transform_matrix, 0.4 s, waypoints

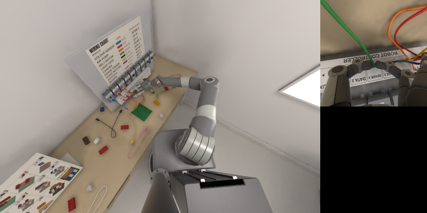R 693 313 67, 33 70 -63, -79 57 21, 5, tips 0 -14 156, 30 124 157, 0 14 159, -30 125 156. Base. Head -4 62. Camera 3 151 924, 47 -3 -88, -7 -100 0
matrix: -0.506 -0.795 0.335 0.693 -0.432 0.570 0.699 0.313 -0.746 0.209 -0.632 0.067; gripper: 0.005; thumb: 0.000 -0.014 0.156; index: 0.030 0.124 0.157; middle: 0.000 0.014 0.159; ring: -0.030 0.125 0.156
base: 0.000 0.000 0.000
head: -0.070 1.081

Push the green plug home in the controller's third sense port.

matrix: -0.502 -0.796 0.337 0.696 -0.432 0.568 0.700 0.319 -0.749 0.206 -0.629 0.069; gripper: 0.004; thumb: 0.000 -0.015 0.157; index: 0.030 0.122 0.159; middle: 0.000 0.011 0.159; ring: -0.030 0.122 0.158
head: -0.068 1.081
